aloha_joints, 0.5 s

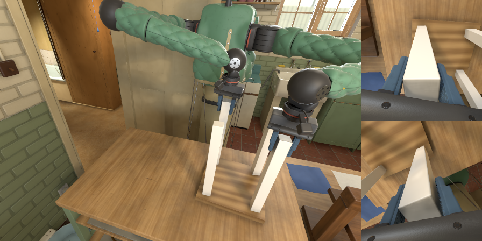R joints 101 13 -104 118 -86 74 110, 540 158 340, 0 0 -100, -11 -99 0, 41. L joints 88 63 -91 111 88 -88 -138, 725 372 341, 0 0 -100, -10 -99 0, 42. Torso joints 928. Camera 1242 252 700, -78 -34 -53, -41 91 3
[1.532, 1.104, -1.580, 1.931, 1.532, -1.533, -2.416, 0.38, 1.770, 0.221, -1.822, 2.052, -1.505, 1.298, 1.915, 0.38, 0.928]

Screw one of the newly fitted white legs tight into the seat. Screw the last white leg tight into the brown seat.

[1.535, 1.107, -1.588, 1.933, 1.534, -1.527, -2.227, 0.60, 1.761, 0.231, -1.816, 2.051, -1.507, 1.299, 1.728, 0.60, 0.929]
